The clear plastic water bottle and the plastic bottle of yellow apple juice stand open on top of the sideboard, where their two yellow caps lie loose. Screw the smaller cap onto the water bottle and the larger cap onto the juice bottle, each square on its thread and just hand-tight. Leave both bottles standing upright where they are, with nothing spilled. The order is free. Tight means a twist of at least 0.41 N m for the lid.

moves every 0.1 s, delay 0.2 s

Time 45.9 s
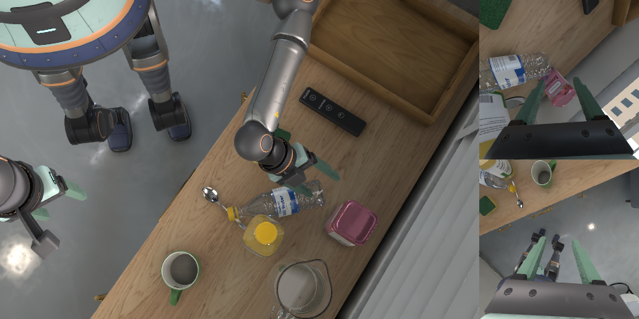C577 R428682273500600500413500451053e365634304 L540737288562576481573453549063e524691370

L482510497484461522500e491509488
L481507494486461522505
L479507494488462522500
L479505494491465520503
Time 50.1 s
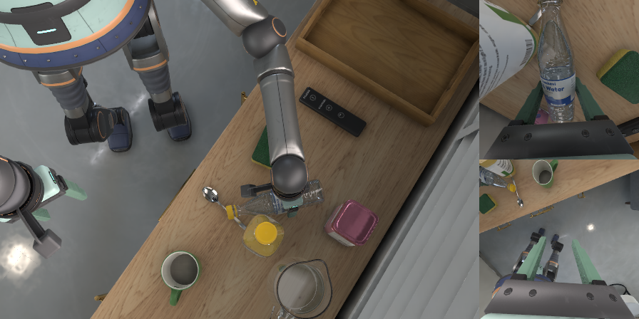C577 R428683273500600500416500445053e365634303 L523757284504600492477508597058e510706360

R499500500500480500500 L492477504495497519500e508494508
R499501500500477499500 L490478503495496522500e507495507
R499501500500474499500 L489479503494495524500
R498501499500471500500 L488479503493494525500
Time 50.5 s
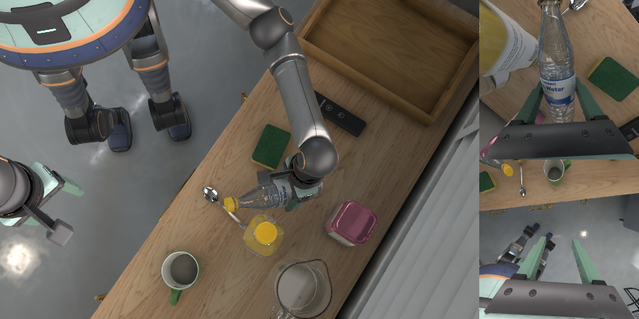C577 R428683273500600500432500426053e364635303 L520749286480597487473508596058e513704363

R498501500500470500500 L488479503493494524500
R498501500501470500500 L487479502492494523500
R498501500500469500500 L483480500491493523500
R499501500500470500497 L480482499491492523500
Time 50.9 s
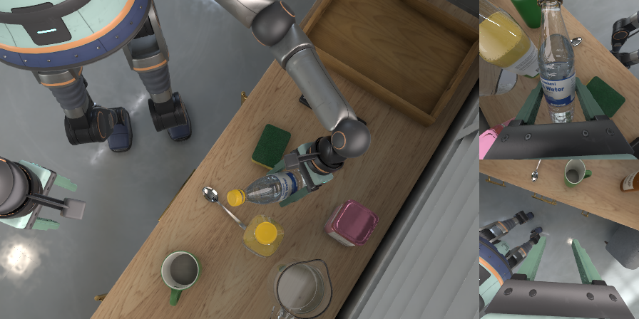C577 R427683272500600500471500404053e363636302 L514740287447581474462505592058e514705366

R499501500500469499500 L475483497490491523500
R499501500500470499500 L471486496489490521500
R498501500500470500500 L465489494488488519500
R498501500500470500500 L460492492488487518500
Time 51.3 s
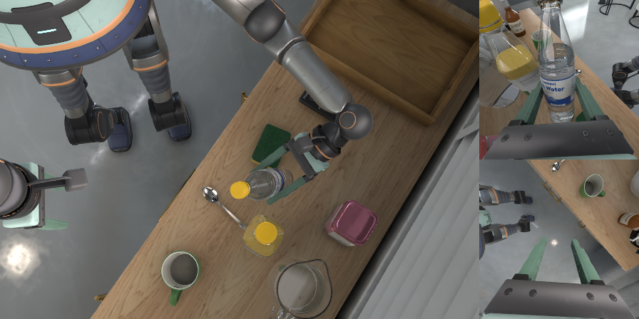C577 R427684272500600500517500401050e363638302 L505733287428553456449502586058e510712371

R498501500500470500500 L456494491489487515500
R498501499500470500500 L453496490489487513500
R498501499501469500500 L452497489490488510500
R498501500501469500500 L453498489493489507500
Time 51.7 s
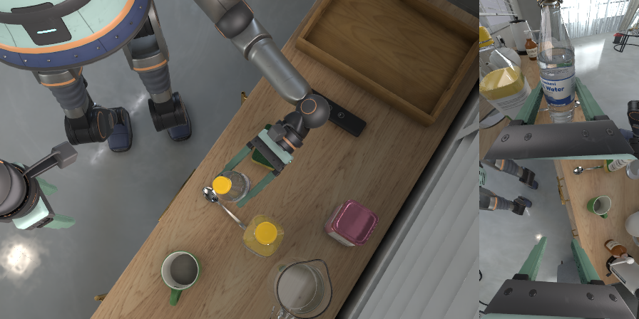C577 R426684272500600500559500419050e362639301 L486730283428525435433501574058e494727381

R499501500500470499500 L453498489495491505500
R499500500500470499500 L453499489496492503500
R498501500500470500500 L452500489498492501500
R499501500500470500497 L453500489499493500500
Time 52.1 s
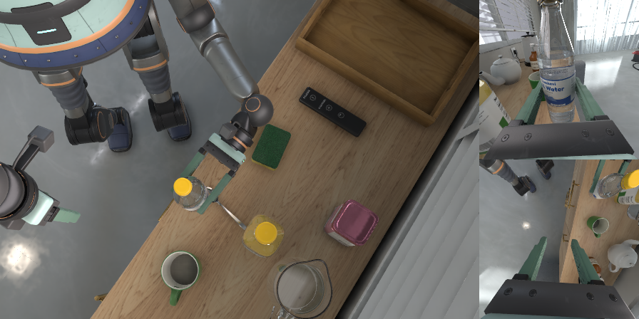C577 R426685272500600500589500455050e362640301 L465729278438510422421500562058e472735388

R499501500500470500497 L453500489500494500500e473499508
R499501500500472500500 L456500489500494500500e490499511
R499501500500483500500 L473499494e513500511
R500500500500494500500 L491499499499499500500e532500508
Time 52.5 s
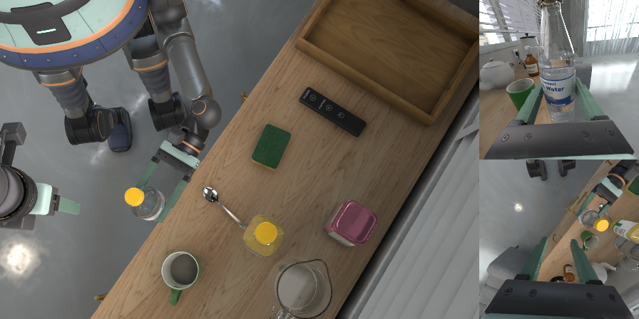C577 R425685272500600500600500504047e361641300 L442729273449509414414500551058e455736393

Le540498506
L501499500e540495503
Le539493500
Le538492499
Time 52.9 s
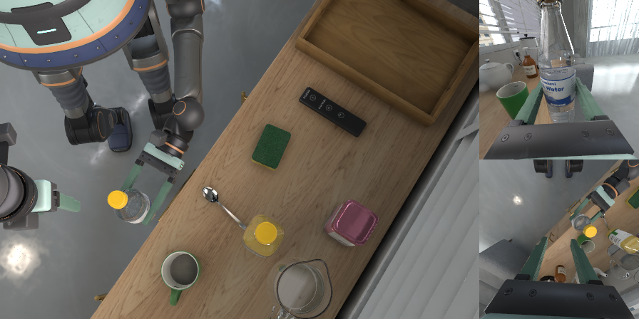C577 R425685272500600500600500509047e361641300 L440729272450509414414500550058e466736395

L500498500e536490497
Le534488495
Le531488494
Le528488494
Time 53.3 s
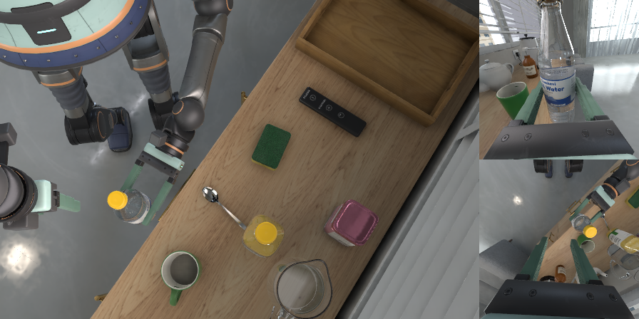C577 R425685272500600500600500509047e361641300 L440729272450509414414500550058e483732395

R499500500500494500500 L488499498499499500500
R499500500500484500500 L469499493499496500500
R498501500500480499500 L460500490500494500500
R498501500500482499500 L463501491501494500500
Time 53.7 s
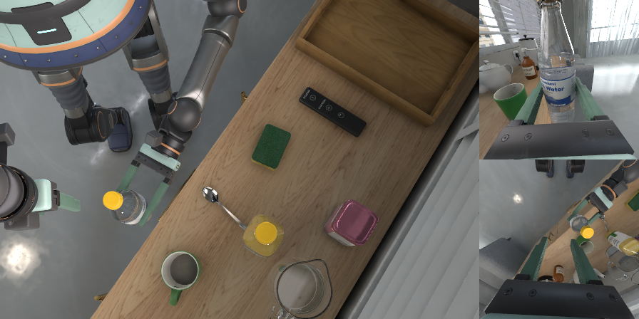C577 R425685272500600500599500516047e361641300 L436729272451509413413500549058e490729392

R500500500500486500500 L472501494500496500500
R500500501500490500500 L479501496500497500500e473501498
R500500501500494500500 L487499498e487500498
Le495500499
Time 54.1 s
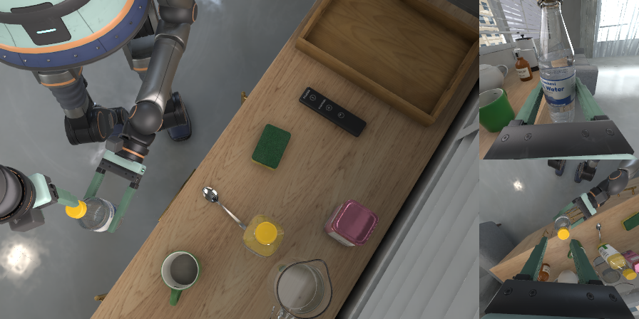C577 R425685272500600500591500541047e360642300 L421729268459509409409500541058e460736392

L499499500
hold
hold
R499504500
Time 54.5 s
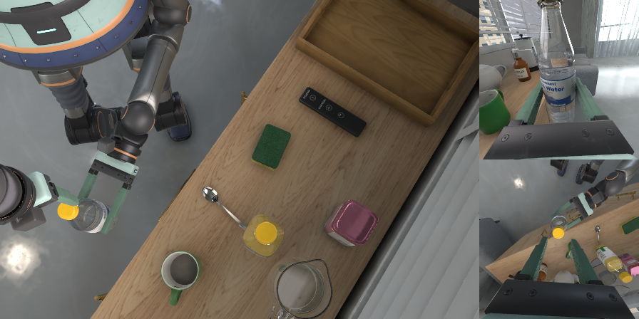C577 R425685272500600500590500544047e360642300 L419729267459509409409500541058e459736392

R498512501
R498519501
R498524501
R498522501
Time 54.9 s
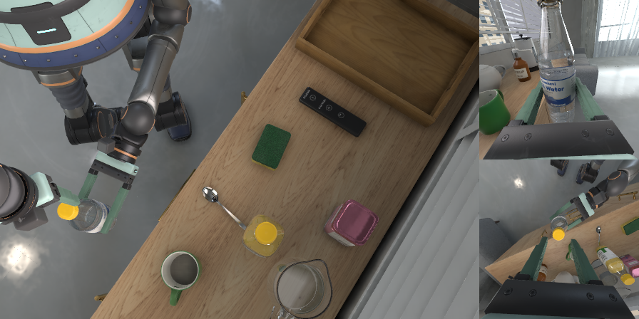C577 R424689272500600500590500543047e359643299 L419729267459509409409500541058e459736392

R499517500500500500460
R500510500500500500460
R500504501500500500460
R500500500500500500462
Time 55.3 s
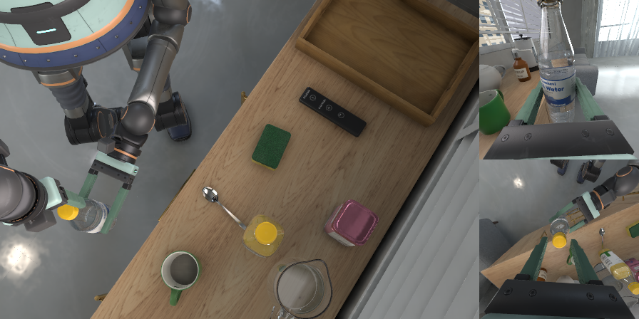C577 R423697272500600500590500543043e357648297 L419729267459509409409500541058e459736392

hold
hold
hold
R500500500
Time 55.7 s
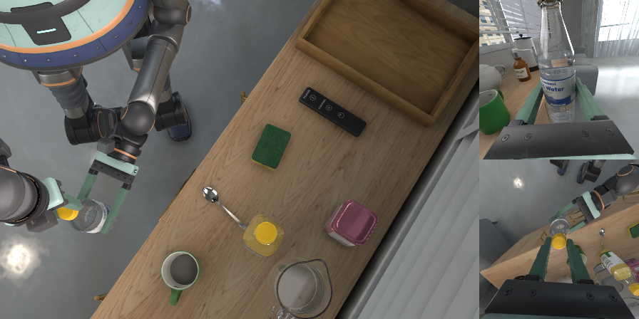C577 R424698272500600500590500543031e357649297 L419729267459509409409500541058e458736392

R500501500
R500502500500503500500
R500502500500508500500
R500501500500517500500
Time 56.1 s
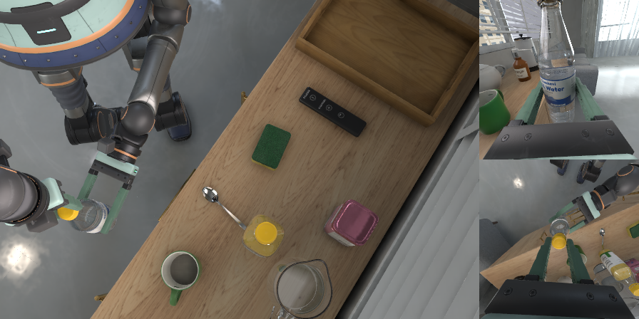C577 R424698272500600500590500543030e357649297 L419729267459509409409500541058e459736392

R500501500499528500500
R500501500499540501500e500496501
R500501500499550501500
R500501500499555501500
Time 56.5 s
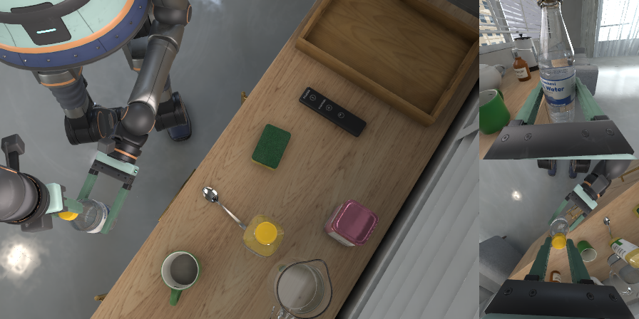C577 R424698272500600500599500512030e357649297 L419729267459509409409500541058e459736392

R500502500499556501500
R500502500499555501500
R500501500499555501500
R500501500499556501500
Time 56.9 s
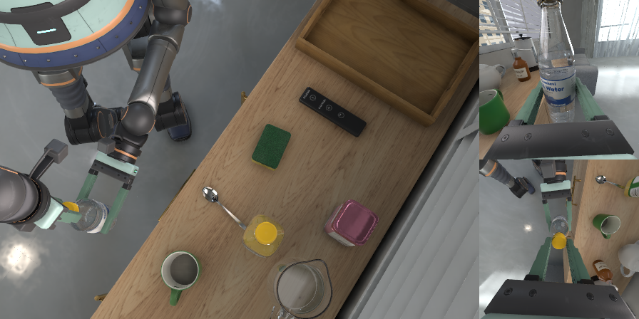C577 R424699272500600501570501428030e357647298 L419729267459509409409500541058e459736392

R499502500499556501500
R499502500499556501500e499494501
R499502500499556501500
R500501500498555501500
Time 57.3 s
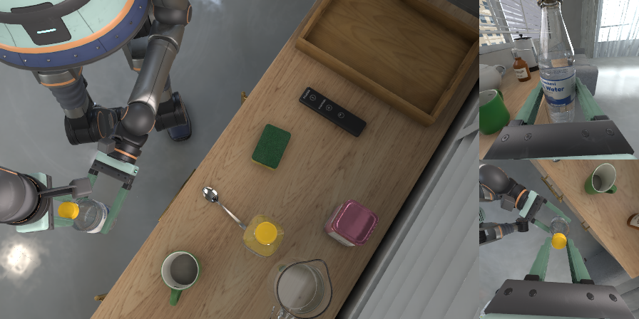C577 R424699272500600501503501400030e357646298 L419729267459509409409500541058e459736392

R500502500499556502500
R499502500499556502500
R499502500499555502500
R499502500499555502500
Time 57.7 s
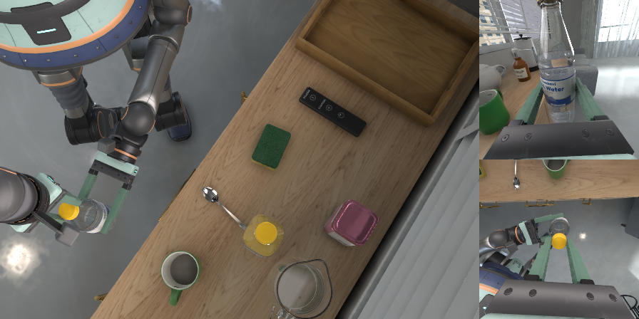C577 R424699272501600501420501440030e357643299 L419729267459509409409499541058e459736392

R499502500499555502500
R499502500499556502500
R499502500500555502500
R499501500500552502500
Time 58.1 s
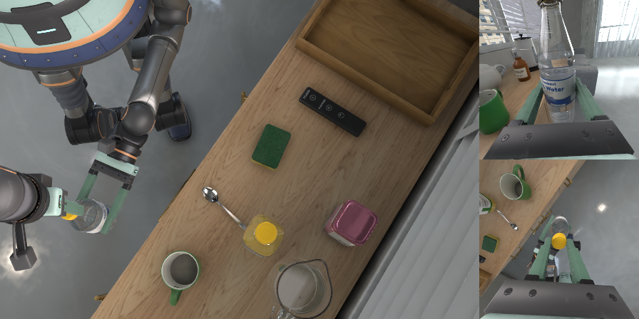C577 R424699272501600500400501508030e356642299 L419729267459509409409499541058e459736392

R499501501500545502500
R499502501500536502500e504493503
R499502501500528502500
R500501500500521501500
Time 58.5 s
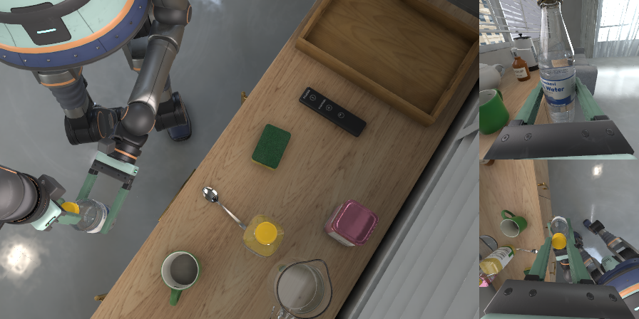C577 R424699272501600500430501572030e357640300 L419729267458509410409499542058e459736392

R499501501501516501500
R499501501501511501500
R500501501501507501500
R500500501501505501500
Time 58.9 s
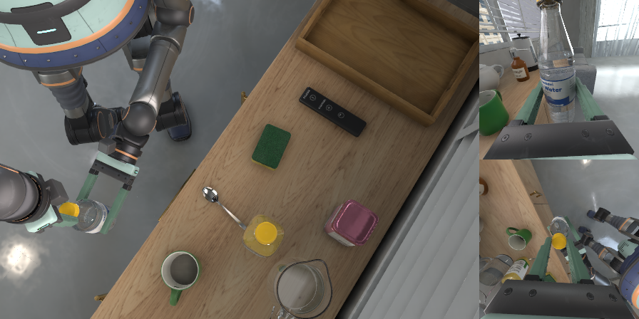C577 R424699272501600499452501588030e357638300 L419729267457510410410499543057e460736391

hold
R499501501501503500500 L501499500499498500504
R499501501501503500500
L500500500
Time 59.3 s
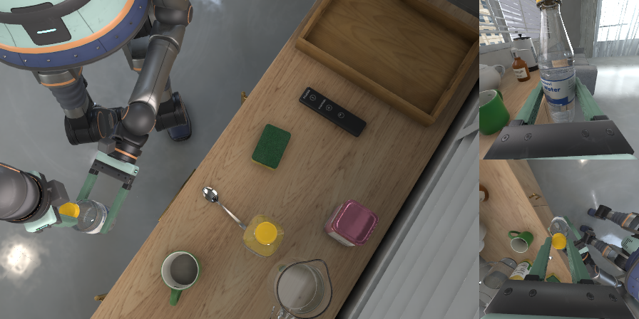C577 R424699272500600499457501590030e358637301 L419729267458509410409500542057e459736391

R500500501502502501500 L500499500
hold
hold
R499500501501501500500 L500499499499499499500
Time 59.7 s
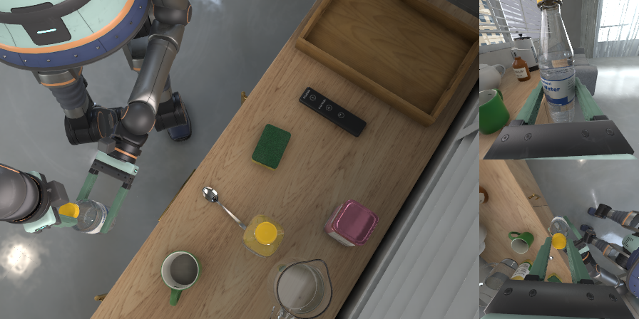C577 R424699272500600499459501591030e357637301 L419729268458509410409499542056e459736392

hold
hold
R500500502501502501500
R500500502501506501500
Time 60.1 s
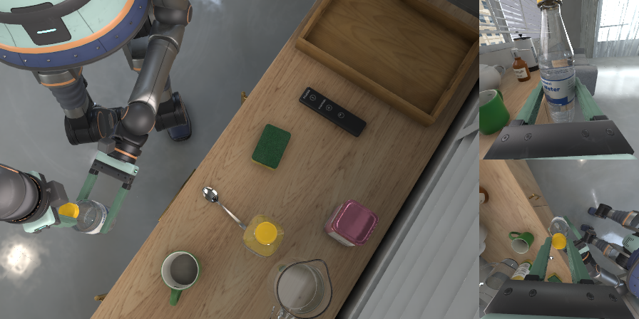C577 R423699272501600499459501591030e357637301 L419729267458509410409500542056e459736392

R500500501501511500500 L501499500
R500501500502514500500
R500500500502514500500
R500500501501509500500
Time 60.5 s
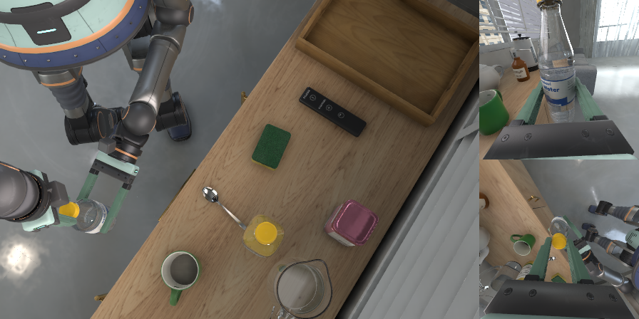C577 R424699272500600499467501594030e357637301 L419729268457510410410500543056e460736391

L501498499498496499500
hold
hold
hold
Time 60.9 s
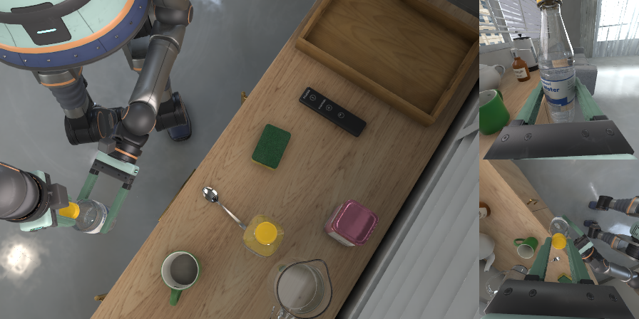C577 R424699272500600499475502597030e357637301 L419729268458509410409500542056e459736392

L500499500e504500500
Le509500499
hold
L500499499501498498500
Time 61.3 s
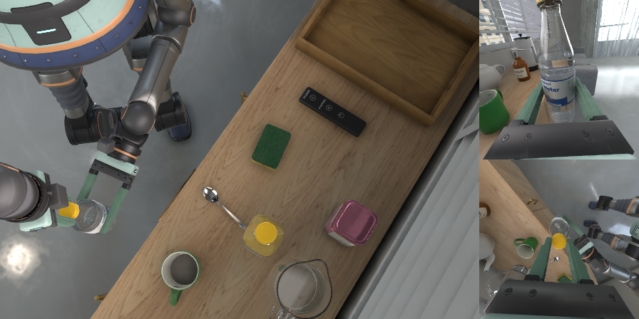C577 R423699272500600499475501597030e357637301 L419729268459510409409500542056e461736391

L500499500504498497500
L500500500506498496500
L500501500508498495500e487500495
L500501500508498495500
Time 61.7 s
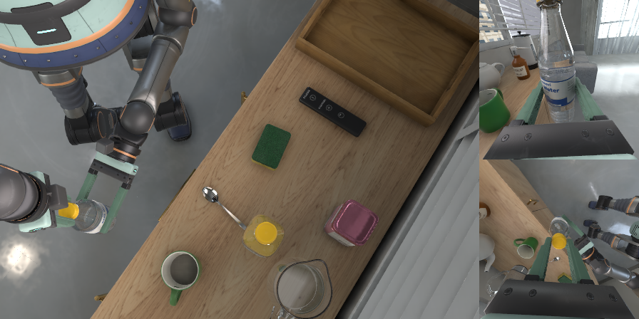C577 R423699272500600499475501597030e357637301 L419729268459514410409499542056e462736391

L500501499507498496500
hold
R501500502501502500519
hold
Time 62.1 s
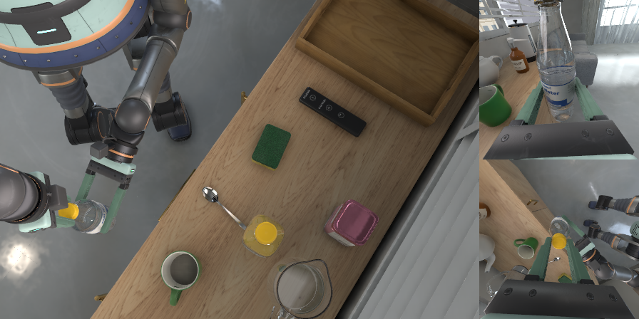C577 R423699272500600499476501597030e357637301 L419730268460525412409499541056e459737388

hold
hold
L500500501500501500500
R500493500
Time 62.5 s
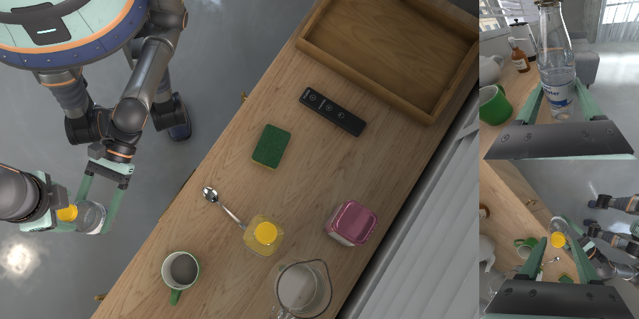C577 R424699272500600500477501597049e357637301 L419730267462526411408500540056e457736388

R500485500
R500477500
R500473500
R500475501
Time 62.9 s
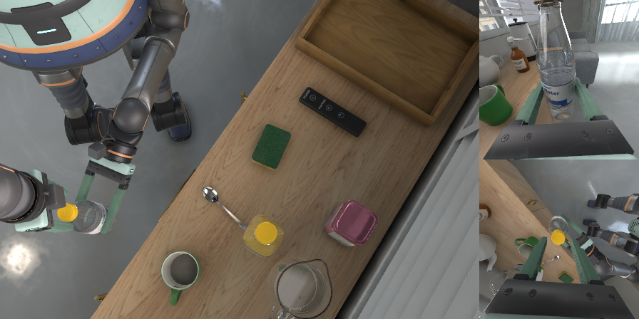C577 R424695272500600500477500597049e358635301 L419730268461526412409500540056e457736388

R500481501
R499489500
hold
hold
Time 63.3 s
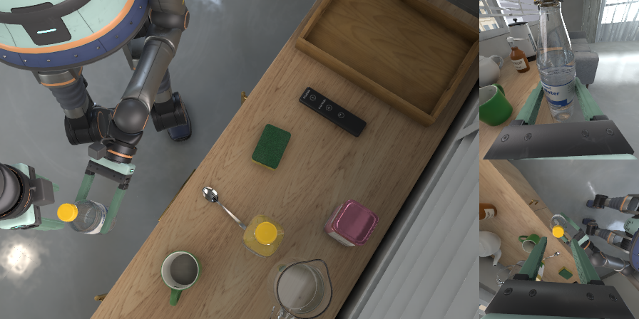C577 R424685272500600500477500597049e359631303 L419730268461526412409500540056e457736388

hold
L508499502
L518499504500499500500e501500507
L528499507500497500500e496500512
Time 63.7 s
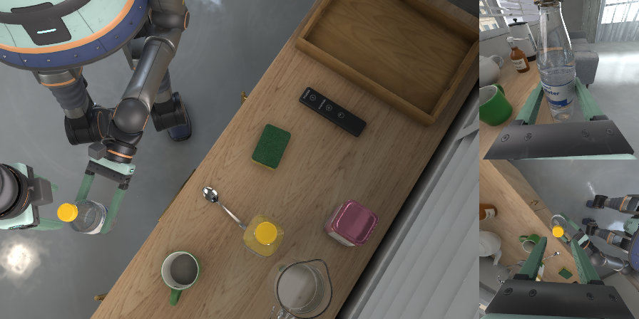C577 R423685272500600500477500597049e359631304 L419730268461526412409500541056e457736388

L534498508500496500500e494499514
L543499510500495500500e494499515
L549499511499495500500e501499515
L552499512499494500500e515499515
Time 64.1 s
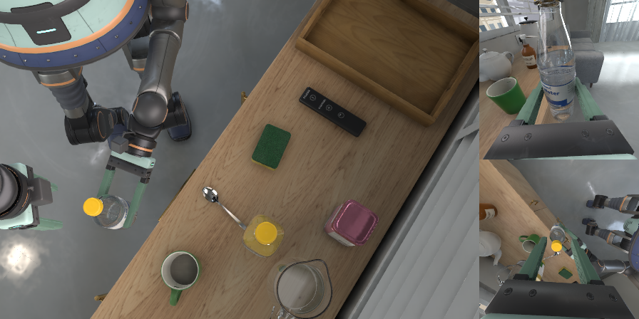C577 R423685272500600500477500597049e359631304 L432730270465526410407500537056e457736393

L553499512500494500500
L553499512500494500500
L553498512499494500500
L554498512499494500500
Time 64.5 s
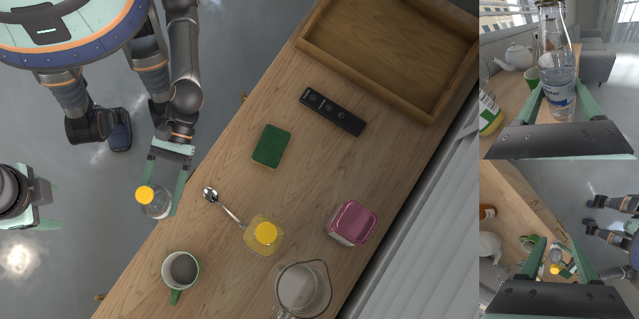C577 R423685272500600500477500597049e359631304 L455730275472526407404500529056e463736399

L553498512499494500500
L553499512500494500500e527491513
L554499512500494500500e527490512
L553498512500494499500e524490511
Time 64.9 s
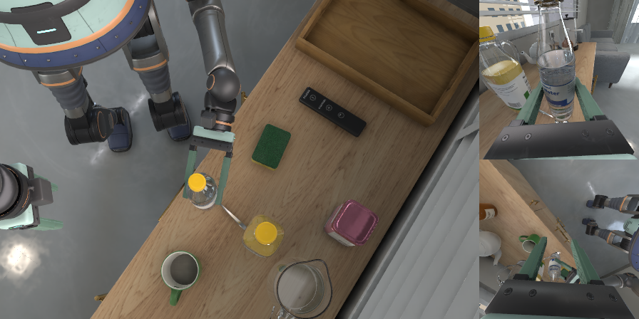C577 R423685272500600500477500597049e359631304 L479730280480525405402500520056e475733405

L553498512499494499500
L553498512499494500500
L554499513500494500500
L553499512500494500500
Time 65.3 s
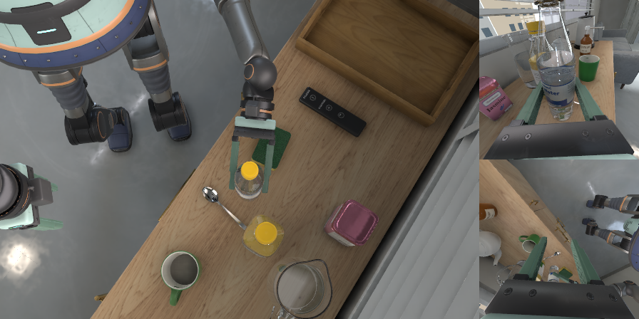C577 R423685272500600500477500597049e359631304 L503730285489525404401500512056e486728410

L552499512500494500500
L553499512500494500500
L554498513500494499500
L554498513499493499500
